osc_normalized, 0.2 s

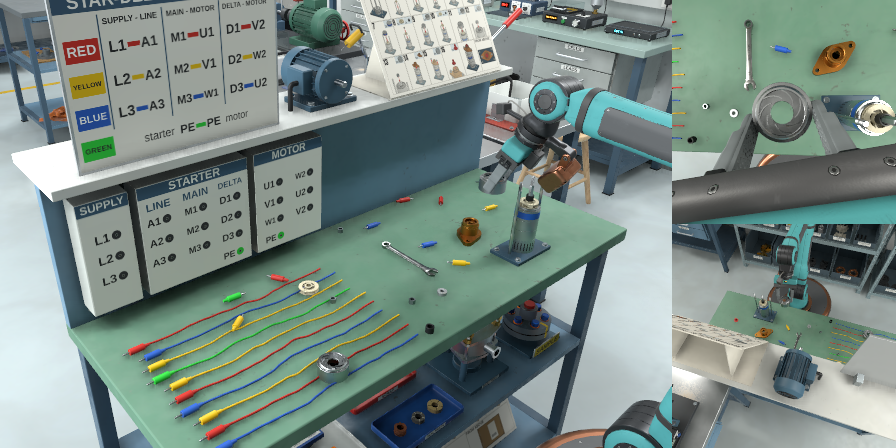R 495 57 225, 41 12 -90, 26 -96 -1, 57. Base. Camera -304 1097 811, 70 -53 -48, -60 -80 2

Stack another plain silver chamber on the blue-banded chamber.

[-0.012, -0.285, 0.106, 0.008, 0.010, -0.138, 0.07, 0.000, 0.000, 0.000]
